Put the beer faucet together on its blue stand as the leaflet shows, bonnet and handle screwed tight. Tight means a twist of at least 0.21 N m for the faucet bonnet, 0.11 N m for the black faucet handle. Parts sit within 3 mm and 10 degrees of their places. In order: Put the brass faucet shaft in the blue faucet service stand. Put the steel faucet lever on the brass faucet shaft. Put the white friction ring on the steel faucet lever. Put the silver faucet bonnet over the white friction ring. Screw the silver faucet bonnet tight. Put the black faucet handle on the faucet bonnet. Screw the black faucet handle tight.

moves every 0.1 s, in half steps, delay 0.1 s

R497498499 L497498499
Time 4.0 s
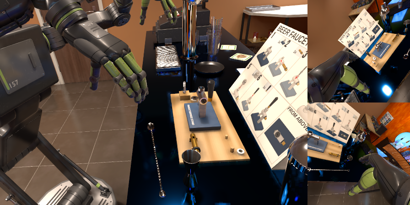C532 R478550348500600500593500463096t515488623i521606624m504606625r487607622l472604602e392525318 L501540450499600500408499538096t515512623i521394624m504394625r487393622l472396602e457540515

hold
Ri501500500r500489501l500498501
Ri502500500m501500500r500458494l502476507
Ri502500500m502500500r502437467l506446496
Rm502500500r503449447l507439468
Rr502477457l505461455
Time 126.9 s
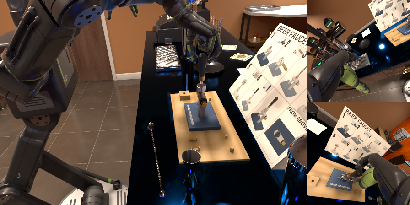C532 R533559405500600500599500490028t515525624i524568625m506569625r490541562l478540556e468506341 L464540500499600499401499487096t515512623i521394624m504394625r487393622l472396602e415534555

R498498496503404501500r500500502
R501500497503406501500r500500502e519576460
R499500498500408500500l501500501e535592480
R500500496500406500500r500499501e546598504
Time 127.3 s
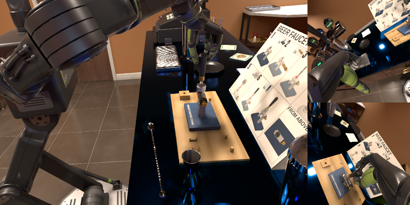C532 R533559405500600499580500560029t515525624i524569625m506569625r490541565l478540558e469520329 L464540499499600499401499487096t515512623i521394624m504394625r487393622l472396602e415534555

R499500494501400502500
R498500495501396502500
R496498500500394500500
R496500502500428500500
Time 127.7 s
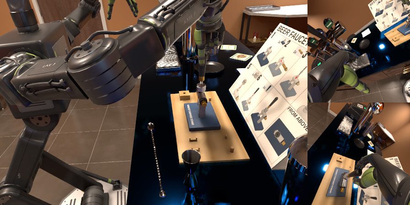C532 R533559404500600500519500598029t515525624i524569625m506569625r490540566l479540559e478535333 L464540499499600499401499486096t515512623i521394624m504394625r487393622l472396602e415534555

R496500502501472502500
R495498498500494500500
hold
Rt500503500i500497500m500496500
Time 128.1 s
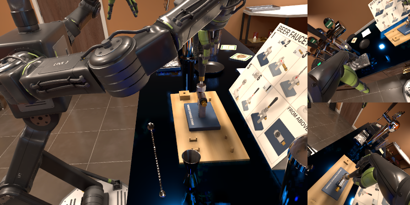C532 R533559404500600500486500599029t515525624i524569625m506569625r490540566l479540559e482537340 L464540500499600499401499487096t515512623i521394624m504394625r487393622l472396602e415534555

R499498498500506500500t500505500i500496500m500495500
R499498498500512500500i500496500m500495500
R497498497500522500500t500504500i500495500m500496500
R497498497500532500500t500502499i500499500m500498499
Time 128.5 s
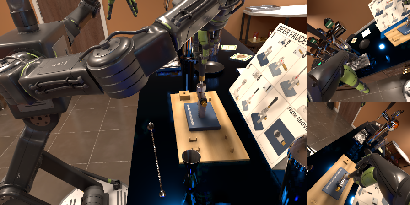C532 R533559404500600500490500600022t515528624i524565625m506565626r490540566l479540559e482536339 L464540500499600499401499486096t515512623i521394624m504394625r487393622l472396602e415534555

R498498496500558500500t501507498i499498499m500496498r500501499l500500499
R499498498500588500500t501512496i499496498m500494497r500500497l500500497e462478445
R497498499500600500500t501513496
R496498500500600500500t501513497i500496499m500493498r500500497
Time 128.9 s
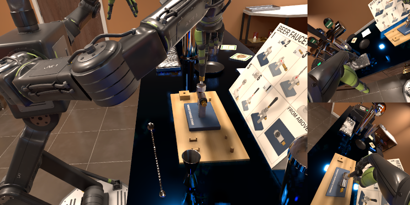C532 R533560404499600499533501594019t515530624i523563625m506564625r490540565l479540558e476534331 L464540499499600499401499487096t515512623i521394624m504394625r487393622l472396602e415534555

R496498502500598500500t501512497m499492497r500500497l501501498
R499496503502598499500l501501498
R499498503500600500500r500500497l500501498e499450531
R500498500500602500500
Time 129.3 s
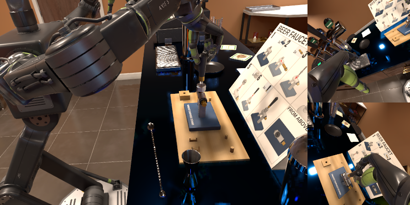C532 R533560404499600500588501547018t515531624i524563625m506564625r490540561l479540555e472527328 L464540499499600499401499486096t515512623i521394624m504394625r487393622l472396602e415534555

R498496501499606498500i499496499r500501497l500500498
R498496501500608500500e521456585
R499498498500610500500l500501498
R499498498498610501500r499501498e522474602
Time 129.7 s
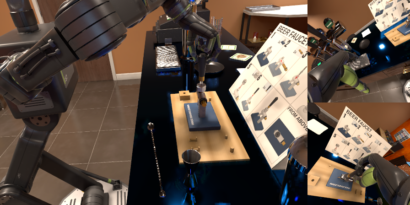C532 R533560404500600501596500472018t515531624i524563625m506564625r491541558l479541553e475517341 L464540500499600499401499486096t515512623i521394624m504394625r487393622l472396602e415534555

R497498499499606503500e512468609
R495498498499606503500e496458618
R497496497498604501500r500502499l500500499e498480613
R497496497499594498500
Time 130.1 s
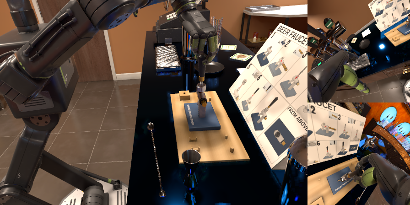C532 R533560404499600500546500411018t515531624i523563625m506564625r490542556l478542551e477509364 L464540500499600499401499487096t515512623i521394624m504394625r487393622l472396602e415534555

R498500496500582500500e508518582
R498498496500554500500t500510497m500493497e498506564
R497496499500520500500t500511497
Rt500510497
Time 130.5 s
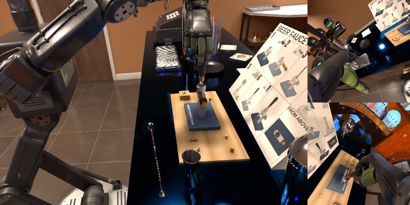C532 R534560404500600500489500401018t515531624i523563625m506564625r490543555l478542551e477511381 L464540500499600499401499486096t515512623i521394624m504394625r487393622l472396602e415534555

Rt500507498i500498499m500494498
hold
R498498496
hold
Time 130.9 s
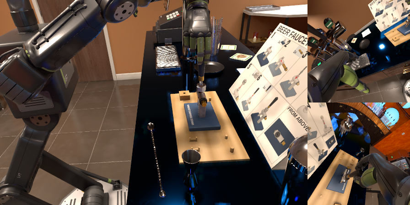C532 R533560404500600500487500401018t515530624i524563624m506564625r490543555l478542551e477511381 L464540500499600499401499487096t515512623i521394624m504394625r487393622l472396602e415534555

hold
hold
R498496496500482500500t500505499i500499500m500496499
R498496496500458500500t500501500i500499500m500499500
R497496497500428500500t500498500i500502500m500502500e479462448
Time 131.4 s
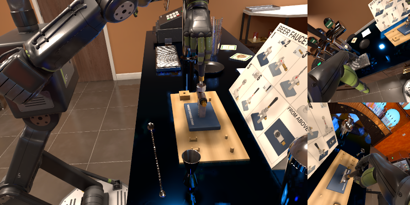C532 R534560404500600500493500400018t515530624i524563624m506565625r490543555l478542551e477510380 L464540500499600499401499486096t515512623i521394624m504394625r487393622l472396602e415534555

R497496497502406499500t500497500i500503500m500503500
R495496498502396499500i500503500
R497498497500392500500t500498500i500501500m500502500e472484405
R497498499500392500500t500498500i500501500r500499502l500499501
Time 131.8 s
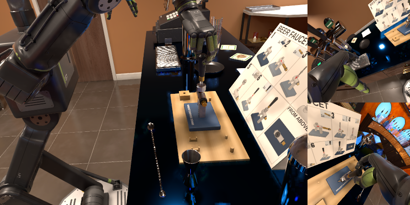C532 R533559404500600500554500416024t514527624i524566625m506567626r490543555l478542551e472503364 L464540500499600499401499487096t515512623i521394624m504394625r487393622l472396602e415534555

R497500499500392500500i500502500r500498506l501498505
R497498499502392499500i500502501r500498505l500499504e484530397
R498500496503396501500i500502501r500497504l501498504
R498498496503398501500r500498504l501499505
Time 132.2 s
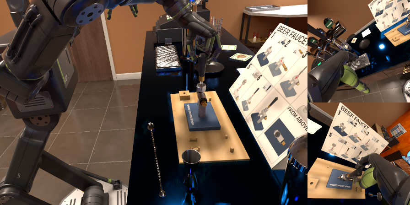C532 R533560404500600499598500482027t514526624i524567625m506568626r490541560l478540554e468505343 L464540500499600499401499487096t515512623i521394624m504394625r487393622l472396602e415534555

R498500496500402500500e501556438
R498500496502404499500e513566457
R499500498503406501500r500500502l500500501e529586472
R500500496501406502500r500501501e543600494
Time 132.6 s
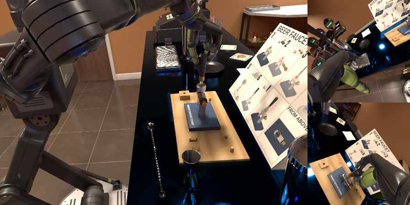C532 R533559404500600499584500554028t514525624i524568626m506568626r490539564l479539559e468518329 L464540499499600499401499487096t515512623i521394624m504394625r487393622l472396602e415534555

R499500494500402500500r500501501e548588518
R498502495500398500500r500501501
R497500499500396500500
R496498500500412500500
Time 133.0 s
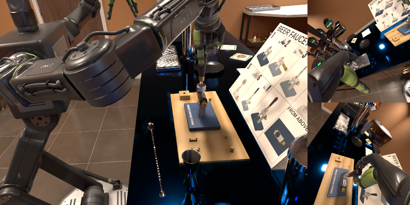C532 R533559404500600500527500596028t514525624i524568626m506568626r490540566l479539559e477535332 L464540499499600499401499486096t515512623i521394624m504394625r487393622l472396602e415534555

R495498502501454502500
R496498500500486500500
hold
hold
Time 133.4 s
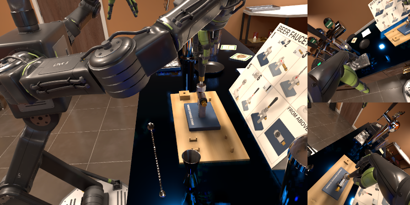C532 R533559404500600500486500599028t514525624i524568626m506568626r490540566l479539559e482537340 L464540500499600499401499487096t515512623i521394624m504394625r487393622l472396602e415534555

R499498498500508500500t501504501i500494500m500494500
R500498500500514500500
R499498498500524500500t501504500i500494500m500494500
R497500499500538500500i500498499m500498499e484492470
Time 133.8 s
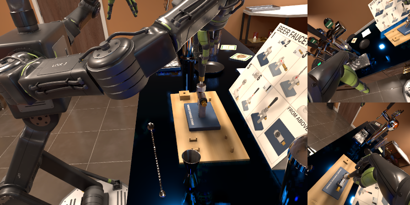C532 R533559404500600500491500600022t515528625i524564626m506564626r490540566l479539559e482537339 L464540500499600499401499486096t515512623i521394624m504394625r487393622l472396602e415534555

R497500499500566500500t501508498i499497499m500497498r500500498l500500499
R498498496500592500500t501514496i499495498m500495497r500500497l501500497
R497498497500600500500t501515495i499494498m500494497
R498498501500600500500t501514496i499493498m500492497r500500497l501501497e472460477
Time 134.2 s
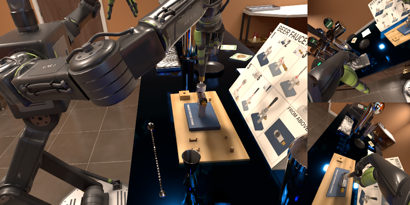C532 R533560404499600499537501593018t515530624i524562625m506564625r490540564l479539558e476534330 L464540500499600499401499487096t515512623i521394624m504394625r487393622l472396602e415534555

R499498503502596499500r500500497l501500497
R499496503502598499500
R498496501500602500500r500500497l500500498
R497496499500604500500e509448555
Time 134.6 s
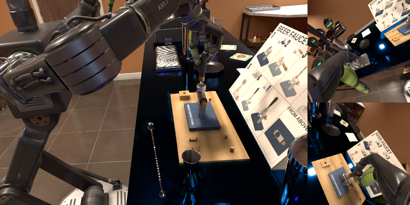C532 R533560404499600500590500544017t514530624i524561625m506564625r490540561l480539555e472526328 L464540499499600499401499486096t515512623i521394624m504394625r487393622l472396602e415534555

R498496501500606500500t502513496i499494498r500501497l500501498
R498496501498608501500
R499496498498608501500e522466598
R499498498498606501500t503513496r499501499l500501499
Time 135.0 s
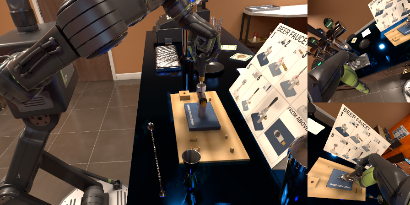C532 R533560404500600500594501467017t514530624i524561625m506564625r491541558l479540552e475517342 L464540500499600499401499486096t515512623i521394624m504394625r487393622l472396602e415534555

R496498500498608501500e508466610
R495500498498608501500e495458621
R497496497500602500500r500501499l500501499e500484607
R497496497500592500500
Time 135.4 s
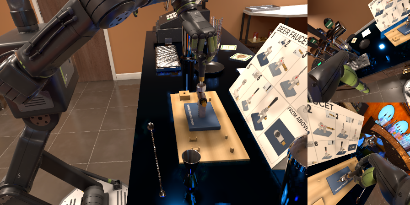C532 R533560404500600500542500409017t515530624i524561625m506563625r490542557l479541552e477509365 L464540500499600499401499487096t515512623i521394624m504394625r487393622l472396602e415534555

R498498496500578500500e506518581
R498498496500546500500
R497496497500516500500
Rt502511498i499495499m499493498r500501499
